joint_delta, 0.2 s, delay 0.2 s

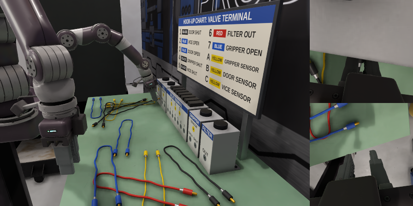R joints 52 9 17 120 0 35 -42, 249 -431 165, 0 0 -100, -18 -98 0, 30. L joints 10 53 15 67 6 27 -16, 623 278 48, 31 0 -95, -1 -100 -1, 15. Torso joints 733. Base. Camera 346 -841 448, 23 91 -35, 97 -25 -1

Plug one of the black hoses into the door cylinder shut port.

R501499500501501500499500 L501481510519508474490512 B500500500
